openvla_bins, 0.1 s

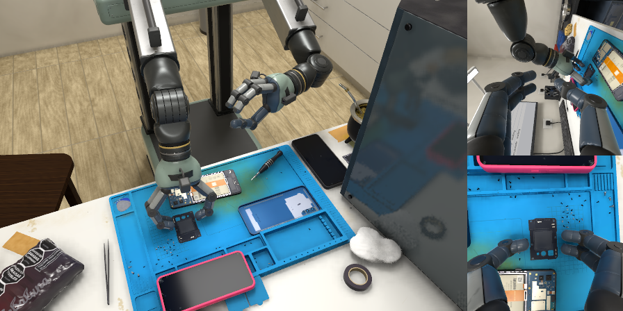R -101 139 772, 6 93 35, -93 18 -31, 45, tips 0 -32 129, 12 30 130, -12 30 130. L 6 -85 766, -76 46 -45, 1 71 71, 28, tips 0 23 145, 12 -22 147, -12 -22 147. Camera 660, 0 -71 -71

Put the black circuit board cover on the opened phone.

128 129 129 128 128 128 92 128 128 128 128 128 128 128 128 128 128 128 128 128 128 128 57 128 128 128 128 128 128 128 128 128
